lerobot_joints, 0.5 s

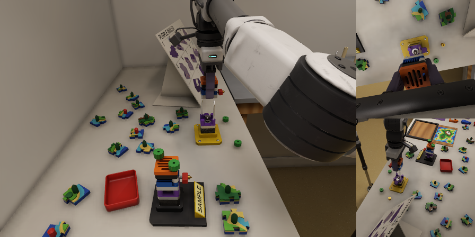R joints -11 106 74 95 73 104 -84, 629 -314 148, 1 -1 -100, -8 -100 1, 41. Torso joints 546. Base. Camera 740 219 386, -4 -86 -51, -100 8 -5
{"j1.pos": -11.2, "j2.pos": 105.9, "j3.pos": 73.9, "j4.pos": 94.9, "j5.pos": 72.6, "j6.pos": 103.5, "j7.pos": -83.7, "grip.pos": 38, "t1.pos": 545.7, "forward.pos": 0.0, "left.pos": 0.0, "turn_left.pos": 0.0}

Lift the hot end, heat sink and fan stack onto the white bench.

{"j1.pos": -13.2, "j2.pos": 107.1, "j3.pos": 76.3, "j4.pos": 90.3, "j5.pos": 72.6, "j6.pos": 102.5, "j7.pos": -70.2, "grip.pos": 29, "t1.pos": 546.4, "forward.pos": -0.2, "left.pos": 0.0, "turn_left.pos": 0.0}
